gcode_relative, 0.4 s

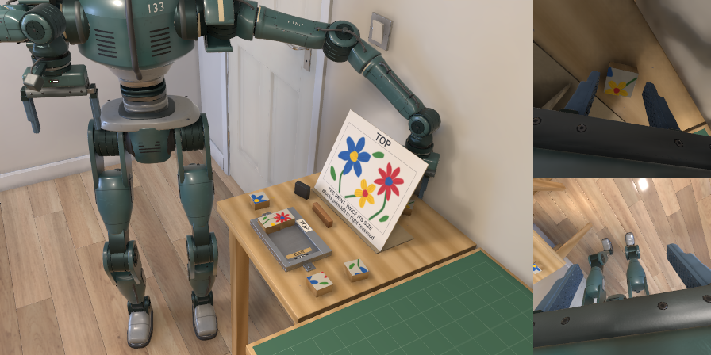R 396 -129 1147, 0 0 -100, 0 -100 0, 110. L 341 696 859, 0 0 -100, 55 84 0, 57. Base. Camera 1357 113 1666, -80 15 -58, 16 99 3

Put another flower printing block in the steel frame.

T2 G91 G1 X0.6 Y0.6 Z-2.4 A0.0 B0.1 C-0.8 S56.8
